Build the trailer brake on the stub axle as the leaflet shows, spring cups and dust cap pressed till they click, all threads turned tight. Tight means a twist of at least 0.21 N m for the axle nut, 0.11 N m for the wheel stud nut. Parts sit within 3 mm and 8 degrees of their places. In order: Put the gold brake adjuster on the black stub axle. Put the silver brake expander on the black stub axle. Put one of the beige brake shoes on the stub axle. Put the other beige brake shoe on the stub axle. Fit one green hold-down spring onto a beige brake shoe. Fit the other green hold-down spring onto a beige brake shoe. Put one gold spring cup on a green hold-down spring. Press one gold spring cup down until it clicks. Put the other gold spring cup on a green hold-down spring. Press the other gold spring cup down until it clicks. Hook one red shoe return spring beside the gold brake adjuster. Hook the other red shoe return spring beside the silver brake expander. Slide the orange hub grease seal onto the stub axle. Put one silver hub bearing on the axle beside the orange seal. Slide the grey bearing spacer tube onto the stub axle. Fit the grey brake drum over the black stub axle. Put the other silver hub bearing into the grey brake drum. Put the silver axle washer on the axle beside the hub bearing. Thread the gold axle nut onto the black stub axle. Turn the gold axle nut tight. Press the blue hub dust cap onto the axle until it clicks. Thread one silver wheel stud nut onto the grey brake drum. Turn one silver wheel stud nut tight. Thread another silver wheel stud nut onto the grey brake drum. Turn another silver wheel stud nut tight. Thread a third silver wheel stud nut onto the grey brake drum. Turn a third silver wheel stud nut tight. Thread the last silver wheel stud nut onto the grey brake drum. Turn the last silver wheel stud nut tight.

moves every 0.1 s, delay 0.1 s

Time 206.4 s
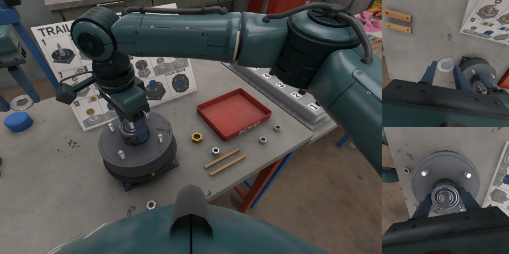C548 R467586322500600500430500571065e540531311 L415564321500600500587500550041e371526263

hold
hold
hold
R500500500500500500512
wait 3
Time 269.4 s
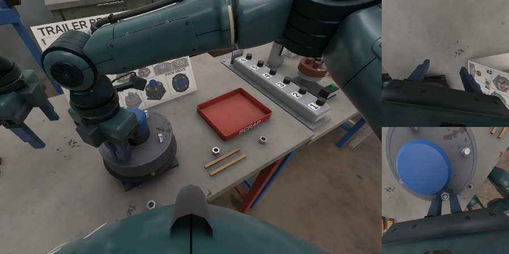C548 R462588307499600499585500447018e535517307 L415586321500600500490500600074e370528262

R500500501501554500500
R500500501500551499500
R500500501500532499500
hold
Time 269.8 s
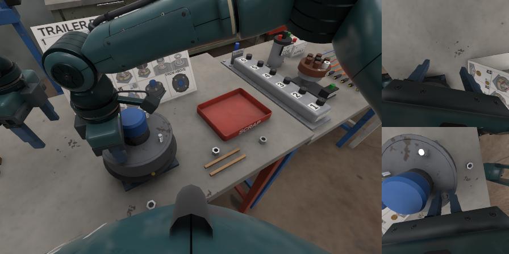C548 R462589307498600499525500403018e534512304 L415586321500600500490500600074e369528262

hold
hold
R500500500500488500510
R500500500500473500507
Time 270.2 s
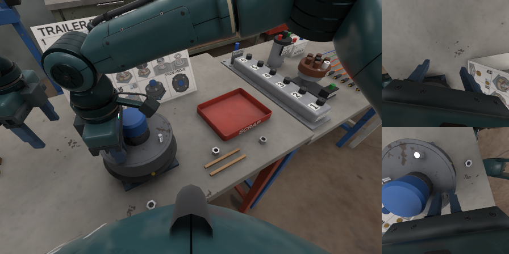C548 R462589307499600500524500403018e534511304 L415586321500600500490500600074e370528262

R500500500500460500500e501507503
R500500500500451500500
R500500500500446500500
R500500500500446500500e502511504
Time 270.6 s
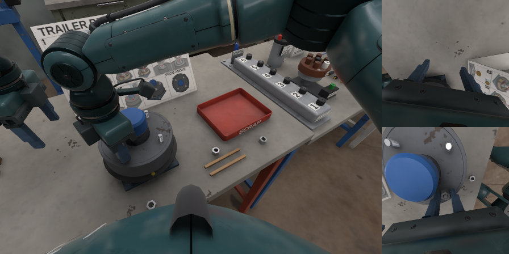C548 R462588307499600499578500437025e535515306 L415586321500600500490500600074e370528262

R500500500500446500500
R500500500500445500500e501509503
R501501500500446500500
R500500500499445500500
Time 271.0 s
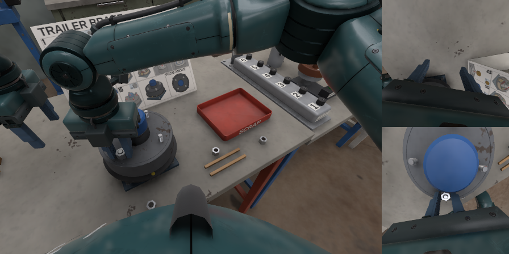C548 R462588307500600499599500515025e536519307 L415586321500600500490500600074e370528262

R500500500499446500500e500508502
R500500499500445500500
R500500500500445500500
R501501500500446500500e500505501
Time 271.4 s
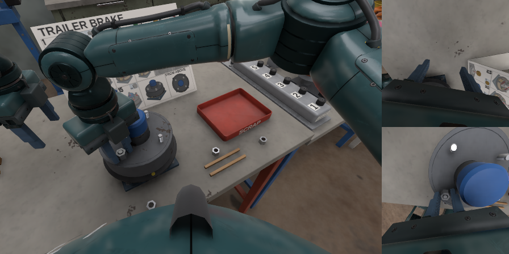C548 R462589307501600499555500584025e536524308 L415586321500600500490500600074e370528262

R500500500500446501500
R500500500500445500500
R500500500499445500500e500506501
R500500500499445500500
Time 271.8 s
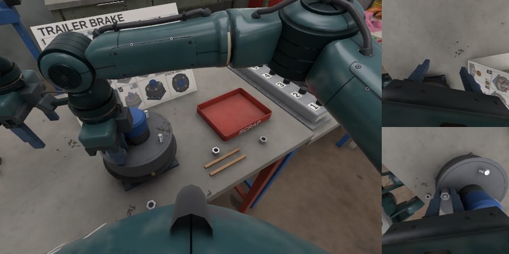C548 R462589307501600500476500597025e536527309 L415586321500600500490500600074e369528262

R500500500500445500500
R500500500500445500500e501505501
R500500500500445501500
R500500501500446501500e502502501
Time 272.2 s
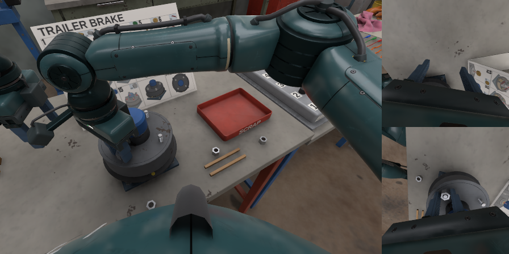C548 R462589307501600501412500547025e536529310 L415586321500600500490500600074e370529262

R500500501500445500500
R500500500500446500500
R500501499499446500500e502505501
R500500500500449500500
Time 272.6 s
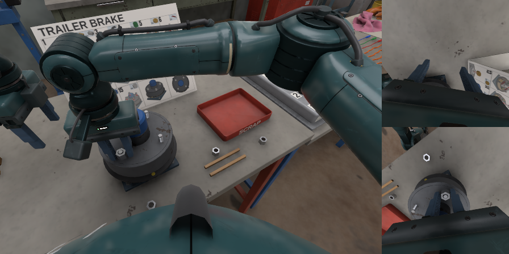C548 R462589307500600501406500466025e537531310 L415586321500600500490500600074e370528262

R500500500500469500500
R500500500500489500500
hold
hold
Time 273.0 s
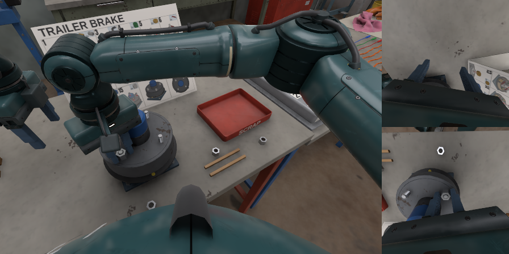C548 R462589307500600501426501433025e537532310 L415587321500600500490500600074e370529262

R500500500500513500488
R500500500500527500500e499495499
R500500501500540500500
R500500501500550500500
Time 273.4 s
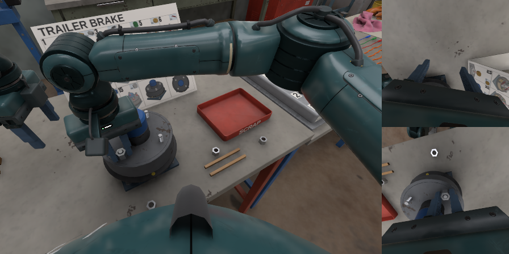C548 R462588307500600501410500455021e537531310 L415586321500600500490500600074e370528262

R500500501500554499492
R501500501501553499500e499494499
R501500501501554499500
R501500501500554499500e499494499
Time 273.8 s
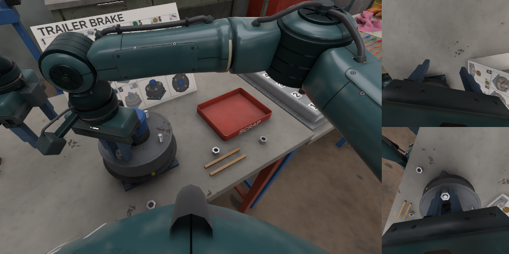C548 R462589307500600501406500534020e537530310 L415586321500600500490500600074e370528262

R501500501500554499500
R501500501500555499500
R501500500500555499500e497492498
R500500500500555499500
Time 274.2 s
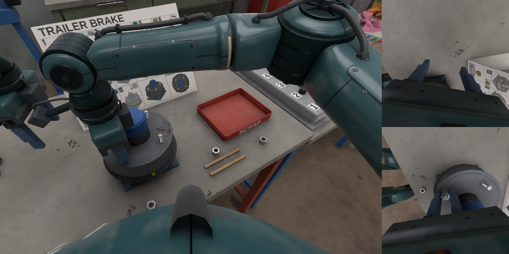C548 R462589307500600500462500592020e536528310 L415586321500600500490500600074e370528262

R500500500500554499500
R500500500500554499500
R500500500500554499500e499492498
R500500500500554499500
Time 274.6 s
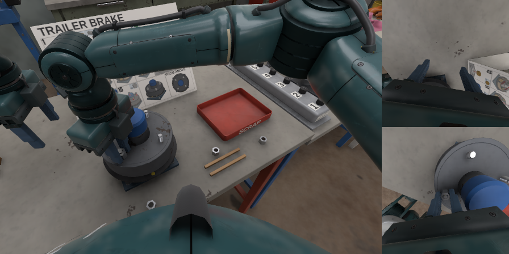C548 R462589307501600499542500591020e536525309 L415586321500600500490500600074e370528262

R500500500501554500500
R500500500501554500500e500491498
R500500500500554499500
R500500500500554499500
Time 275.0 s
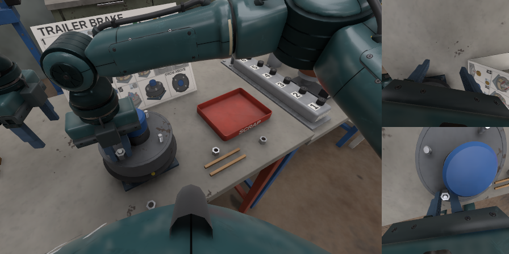C548 R462589307500600499595500531020e536522308 L415586321500600500490500600074e370528262

R500500500500554500500e498489497
R500500500501555500500
R500500500501555499500
R500500500500554499500e497488495
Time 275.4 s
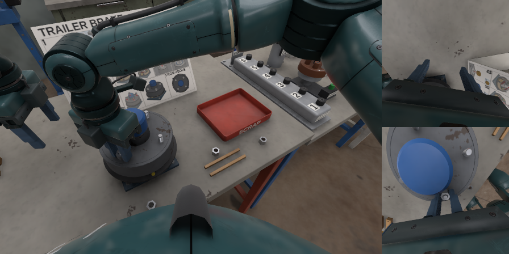C548 R462589307499600499581500441020e535517307 L415586321500600500490500600074e370528262

R499500500500554500500
R499500500500551500500
R499500501500532500500
hold
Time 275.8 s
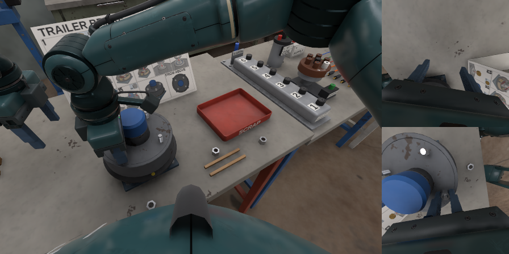C548 R462589307499600500529500404020e534513305 L415586321500600500490500600074e369528262

hold
hold
R500500500500487500510e500500500
R500500500500473500505
